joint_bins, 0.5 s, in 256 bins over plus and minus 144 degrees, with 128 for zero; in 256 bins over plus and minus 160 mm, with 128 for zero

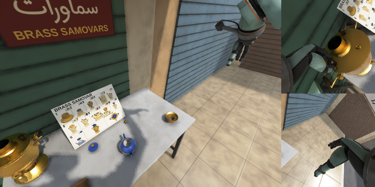R joints 124 80 -104 82 -137 114 -138, 520 -438 577, 0 -1 -100, 50 -87 1, 81, tips 13 -10 103, 18 89 104, 3 90 105. L joints -12 85 2 83 101 -46 10, 392 627 244, 0 0 -100, -99 -17 0, 24, tips 13 -21 104, 20 -58 106, 5 -58 105. Torso joints 319. Base. Camera 110 -8 744, 80 -9 -60, -10 -99 1

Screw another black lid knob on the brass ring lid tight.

128 128 128 128 128 128 128 255 128 128 128 128 128 128 128 128 128 128 128 128 128 128 128 128 9 130 113 123 127 136 126 128 137 125 128 128 128 128
